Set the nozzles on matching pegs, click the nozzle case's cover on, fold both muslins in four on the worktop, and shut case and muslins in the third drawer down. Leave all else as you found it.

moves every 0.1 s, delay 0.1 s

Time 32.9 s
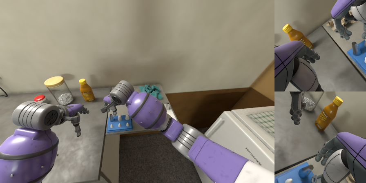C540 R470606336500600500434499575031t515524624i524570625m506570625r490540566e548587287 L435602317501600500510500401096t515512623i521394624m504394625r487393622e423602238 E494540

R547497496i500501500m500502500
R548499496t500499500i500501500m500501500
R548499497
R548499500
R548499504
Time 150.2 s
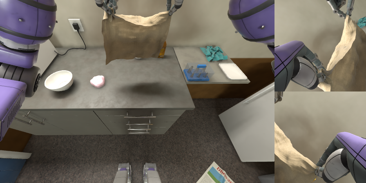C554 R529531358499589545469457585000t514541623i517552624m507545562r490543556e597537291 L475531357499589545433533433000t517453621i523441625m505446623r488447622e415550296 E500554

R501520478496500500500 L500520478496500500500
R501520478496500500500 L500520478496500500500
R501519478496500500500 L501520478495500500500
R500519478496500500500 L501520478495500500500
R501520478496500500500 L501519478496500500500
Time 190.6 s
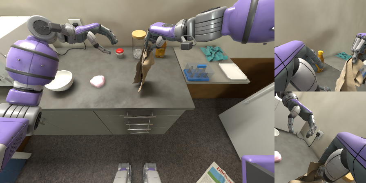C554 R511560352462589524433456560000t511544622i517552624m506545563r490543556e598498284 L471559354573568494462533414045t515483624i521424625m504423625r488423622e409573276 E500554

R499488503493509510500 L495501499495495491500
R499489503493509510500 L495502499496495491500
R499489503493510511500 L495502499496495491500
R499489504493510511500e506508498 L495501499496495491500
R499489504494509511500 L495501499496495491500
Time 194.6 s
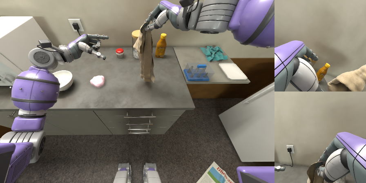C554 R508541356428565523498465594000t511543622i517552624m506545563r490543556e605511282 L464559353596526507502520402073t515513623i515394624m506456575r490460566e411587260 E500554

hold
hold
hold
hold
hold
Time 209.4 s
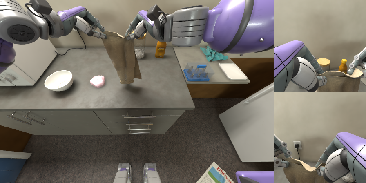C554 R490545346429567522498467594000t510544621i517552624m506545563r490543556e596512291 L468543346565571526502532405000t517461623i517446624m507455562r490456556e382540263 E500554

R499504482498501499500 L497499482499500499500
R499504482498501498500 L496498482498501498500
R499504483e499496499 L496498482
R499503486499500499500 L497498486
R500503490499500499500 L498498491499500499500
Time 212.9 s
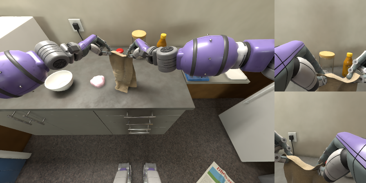C554 R488574360431567527498461592000t509544621i517551624m506545563r490543556e589533297 L466569359567568530501539408000t517461623i517446624m507455562r490456556e386551265 E500554

R501517519502500500500 L499516519
R501516519 L499515518502500500500
R501516518e490511503 L499515518
R501516518502501500500e489512503 L499515519502499500500
R500516518 L499515519
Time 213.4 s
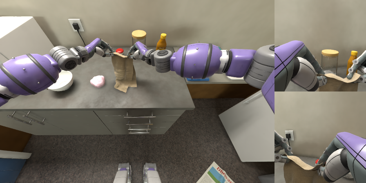C554 R488582369431566529498459591000t509544621i517551624m506545563r490543556e585540299 L466578369568567531501541409000t517461623i517446624m507455562r490456556e391554271 E500554

R501517518502500500500 L499516519501500500500
R501516519 L499515519502500500500
R500516519501500500500 L499515518502500500500
R500516518502500500500 L499515518
R500516518 L499515519502500500500
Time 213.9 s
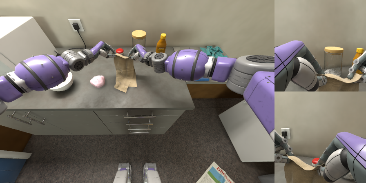C554 R488590379431565530498456590000t509544621i517551624m506545563r490543556e578549299 L466587379568566533501544410000t517461623i517446624m507455562r490456556e396553279 E500554

R501516518502501500500 L499516518
R501516518 L499515518501499500500
R500516518 L499515518502499500500
R500515517502500500500 L499515518
R501512513 L499512514501500500500
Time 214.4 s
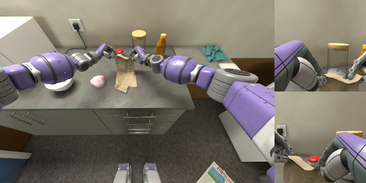C554 R488598389431565532498454589000t509544621i517551624m506545563r490543556e569560298 L466595389568565535502547412000t517461623i517446624m507455562r490456556e404549289 E500554

R501509509 L500508509
R501504505 L499504505
hold
hold
hold
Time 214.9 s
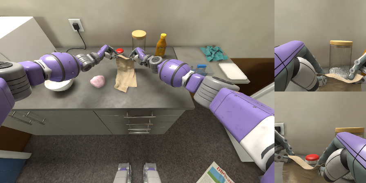C554 R488602393431564533498452588000t509544621i517551624m506545563r490543556e562566297 L465599394568564536502548412000t517461623i517446624m507455562r490456556e411549293 E500554

hold
R500502502498500500500 L500502502499500500500
R500504504497500500500 L500504504497500500500
R500506507495500500500 L500507507495500500500
R501508509494500499500 L500508509494500500500
R500507510493500499500 L500508510493500500500
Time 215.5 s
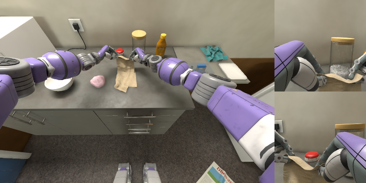C554 R488605395431566530498457590000t509544621i517551624m506545563r490543556e560564298 L465601396568566533502543410000t517461623i517446624m507455562r490456556e414547296 E500554

R500507509493501500500 L499508509493500500500
R500507509494501500500 L499509509493500500500
R500507509494500499500 L500508509494500500500
R501505508495500499500 L500505509495500500500
R501503505496500500500 L500503506496500500500
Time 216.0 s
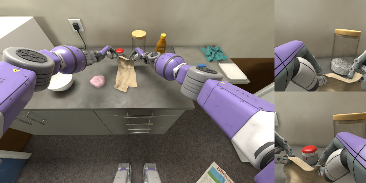C554 R488609400431569521498469595000t509544621i517551624m506545563r490543556e547559302 L465606401568569524502531405000t517461623i517446624m507455562r490456556e428547302 E500554

R500502502 L500502502t500489496i501511496m500500502r500501502
Lt499500500i499500500m500501507r500503506
Lt499507501i499493501m500500507r500502506
Lt499508501i499491501m500501509r500503507
Lt499508501i499492501r500501506
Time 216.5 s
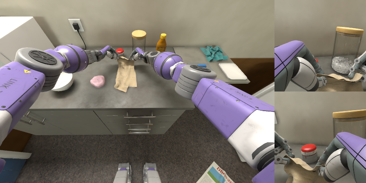C554 R488609400431570520498471596000t509544621i517551624m506545563r490543556e544559302 L465606401568570523502529404000t516464623i516443624m507456569r490459561e430547303 E500554

hold
Lt500505500i499495500
hold
hold
Lt500503500i500497500
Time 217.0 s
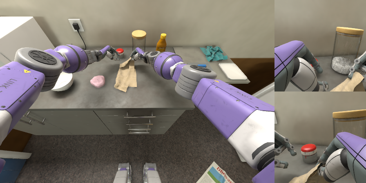C554 R488609400431570520498471596000t509544621i517551624m506545563r490543556e544559302 L465606401568570523502529404012t515472624i515434625m507456574r490460566e430547303 E500554

Lt500503500i500497500
hold
hold
L499499500t500503500i500498500
L495495499
L490490497t500503500i500497500e480489497
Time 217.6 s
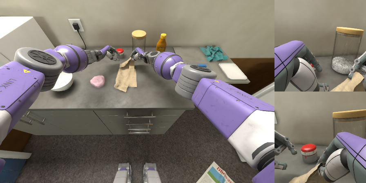C554 R488609400431570520498471596000t509544621i517551624m506545563r490543556e544559302 L464605401568570522501529404019t515477624i515430625m507456574r490460566e429546303 E500554

L485484494500500501500t500504500i500496500e472484495
L483482492500501502500
L487483491501504505500t500503500i500497500
L495492489501507509500t500503500i500497500
L501494489501509512500
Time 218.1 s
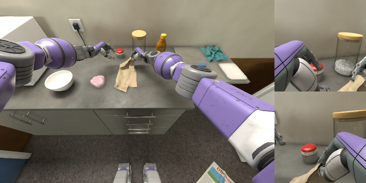C554 R488609400431570520498471596000t509544621i517551624m506545563r490543556e545559302 L458598397565573521497530405025t515481624i515426625m507456574r490460566e418539300 E500554

L502494488501509513500t500503500i500497500
L503495488502510513500e493483498
L503496487502510514500t501503500i500498500e494484498
L503497487501510514500e496483498
L504495488501510513500t500503500i500498500e499482499
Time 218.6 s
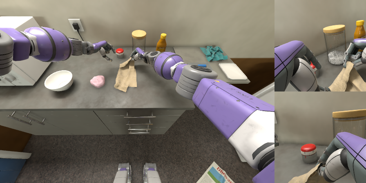C554 R488609400431570520498471596000t509544621i517551624m506545563r490543556e545559302 L459596390548587514473529408030t515484624i515422625m507456574r490460566e414529299 E500554

L504497487501510513500e500482500
L504496488502510514500t500502500i500497500e501481500
L503497487502510514500e502481500
L504497487501509513500t500502500i500497500e504481500
L504496487501509513500e505480500
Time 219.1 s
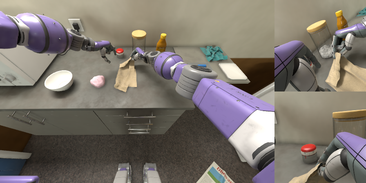C554 R488609400431570520498471596000t509544621i517551624m506545563r490543556e545559302 L459595384527596510450522416034t515487624i515419625m507456574r490460566e414519299 E500554

L504497487501510514500t500502500i500498500e506480500
L503498487501510514500t500502500e507481500
L503497487501510513500t500502500i500498500e508481500
L503496490501508510500e506485499
L502499493501505507500e504492499
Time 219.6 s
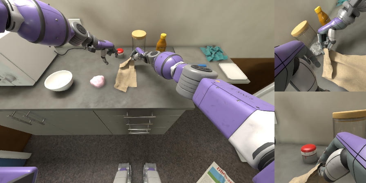C554 R488609400431570520498471596000t509544621i517551624m506545563r490543556e545559302 L461593376503599510431509428039t515490624i515416625m507456574r490460566e417507299 E500554

Re498501499 L501500497500502504500e502496500
hold
L500501500
hold
hold
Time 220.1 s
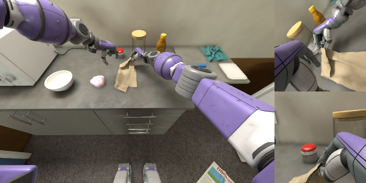C554 R488609400431570520498471596000t509544621i517551624m506545563r490543556e544559302 L461593376500600510430507429039t515490624i515416625m507456574r490460566e418506298 E500554

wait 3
Lt500501500i500499500m499500501
Lt500506501i501494501m499499512r500501505
Lt500513501i503486501m498490532r499499525
Lt500518500i505482500m498461547r498472550
Lt500516498i505486498m498441538r498445549
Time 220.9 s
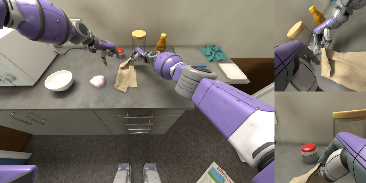C554 R488609400431570520498471596000t509544621i517551624m506545563r490543556e544559302 L461593376500600510430507429064t515503625i518401626m505446607r489458594e418507299 E500554

Lm500455518r498436528
Lm500471502r499462506
Lr500482498
Lr500493499
L501501498500502500500t500499500i500499499m500499500r500497499
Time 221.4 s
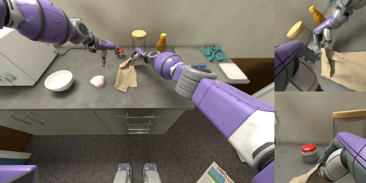C554 R488609400431570520498471596000t509544621i517551624m506545563r490543556e544559302 L461593376500600510430507429096t515512623i521397625m504394625r488395622e418507299 E500554

L502502495500505500500
L503504492500508500500t500496501i500499500r500503500
L505506490499511500500t500497501i500499500m500503500e489514498
L506507488499513501500t500495501i500502500m500505500r500505500e488518498
L506507488499513501500t500497501i500503500m500501500e489518498
